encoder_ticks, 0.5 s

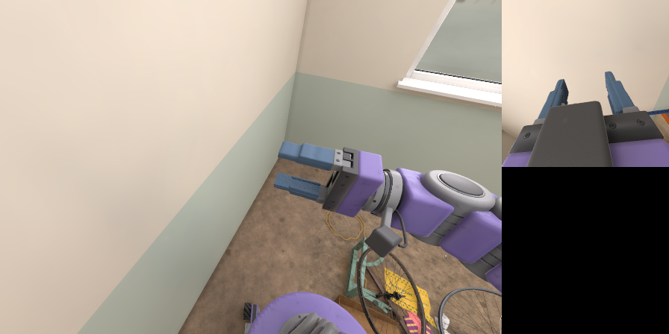R joints 51 -6 28 36 38 28 -14, 265 112 643, 26 97 0, 0 0 -100, 63. Torso joints 211. Base. Head 5 48. Camera 51 148 878, 66 6 -74, 9 -100 0
2628,1981,2364,2452,2475,2367,1888,63,211,0,0,2048,2105,2595

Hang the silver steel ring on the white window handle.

2629,1981,2364,2452,2475,2367,1888,63,211,-147,-26,2063,2105,2595
